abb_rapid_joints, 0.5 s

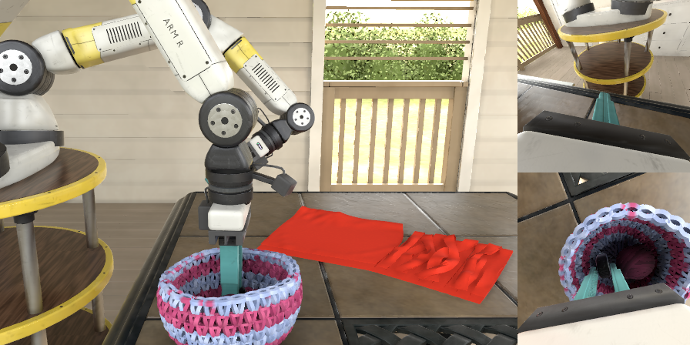R joints 16 43 -2 104 -13 30 -1, 578 -304 63, 0 1 -100, -9 -100 -1, 29. L joints 10 66 4 71 6 98 -3, 510 139 112, -79 -34 -51, -20 93 -32, 0. Camera 613 -958 412, 1 97 -25, 100 -1 0
T_ROB_R: MoveAbsJ [15.7,43.4,-2.4,104.0,-13.0,30.2,-1.3], vmax, fine, tool0;
T_ROB_R: g_MoveTo 29.1;
T_ROB_L: MoveAbsJ [10.3,66.0,3.7,71.3,5.9,98.1,-3.2], vmax, fine, tool0;
T_ROB_L: g_MoveTo 0.0;

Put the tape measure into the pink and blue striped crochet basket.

T_ROB_R: MoveAbsJ [14.9,32.2,-1.1,103.3,-11.3,42.4,-2.7], vmax, fine, tool0;
T_ROB_L: g_MoveTo 0.3;
